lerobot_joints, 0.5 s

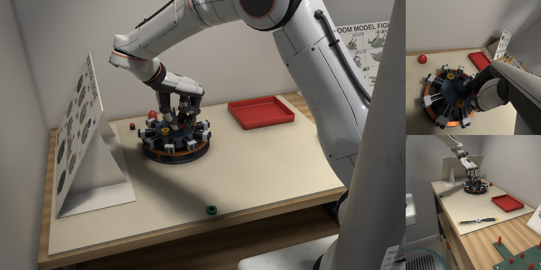R joints -30 32 88 -66 81 89, 661 175 108, 1 -4 -100, 45 -89 4, 7, tips 21 54 176, 33 79 178, 9 84 178, -14 61 79, -31 59 72. Torso joints 508. Base. Camera -248 370 628, 82 -24 -52, -29 -96 -2
{"j1.pos": -29.5, "j2.pos": 31.9, "j3.pos": 88.4, "j4.pos": -65.9, "j5.pos": 81.2, "j6.pos": 88.8, "grip.pos": 5, "thumb_x.pos": 20.6, "thumb_y.pos": 53.8, "thumb_z.pos": 176.4, "index_x.pos": 33.4, "index_y.pos": 79.5, "index_z.pos": 177.5, "middle_x.pos": 9.1, "middle_y.pos": 84.1, "middle_z.pos": 178.1, "ring_x.pos": -14.2, "ring_y.pos": 60.8, "ring_z.pos": 79.0, "little_x.pos": -31.3, "little_y.pos": 59.5, "little_z.pos": 71.8, "t1.pos": 508.0, "forward.pos": 0.0, "left.pos": 0.0, "turn_left.pos": 0.0}

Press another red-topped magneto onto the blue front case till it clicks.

{"j1.pos": -29.5, "j2.pos": 32.3, "j3.pos": 88.4, "j4.pos": -65.9, "j5.pos": 80.8, "j6.pos": 89.0, "grip.pos": 0, "thumb_x.pos": 20.4, "thumb_y.pos": 66.0, "thumb_z.pos": 172.4, "index_x.pos": 33.3, "index_y.pos": 78.0, "index_z.pos": 177.1, "middle_x.pos": 8.0, "middle_y.pos": 76.9, "middle_z.pos": 174.8, "ring_x.pos": -14.7, "ring_y.pos": 60.5, "ring_z.pos": 79.4, "little_x.pos": -30.5, "little_y.pos": 58.8, "little_z.pos": 72.6, "t1.pos": 507.7, "forward.pos": -0.1, "left.pos": 0.1, "turn_left.pos": 0.0}
